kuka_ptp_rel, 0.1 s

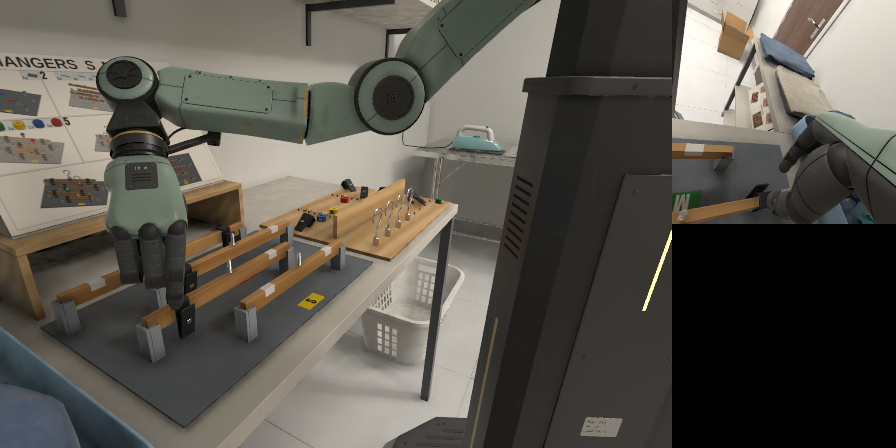R joints -100 39 57 37 -104 -97, -137 553 101, 0 0 -100, -91 -41 0, 16, tips 19 31 149, 21 81 150, 8 52 89, -13 49 79. Torso joints 683. Base. Camera -544 335 346, 93 3 -36, 3 -100 2

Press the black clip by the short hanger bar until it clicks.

PTP_REL {A1 -0.20, A2 0.03, A3 -0.98, A4 -0.28, A5 0.38, A6 -1.57}
GRIP(15.3)
